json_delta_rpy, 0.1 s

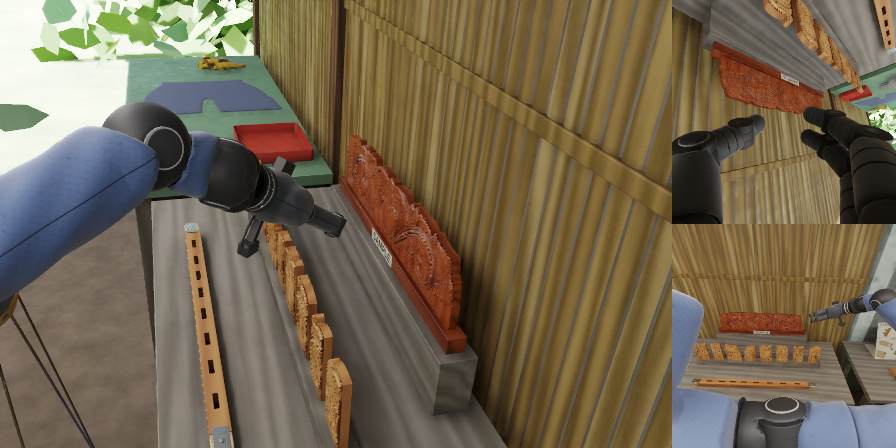R 647 -471 463, 58 58 -57, -62 77 15, 43, tips 0 -34 177, 15 32 178, -15 32 178. Base. Camera 383 -1250 898, 32 81 -48, 94 -35 4

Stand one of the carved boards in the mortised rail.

{"arm": {"position": {"x": 3.9, "y": 17.1, "z": -7.9}, "rotation": {"roll": -2.1, "pitch": -0.3, "yaw": 1.2}, "grip": 0.29}}
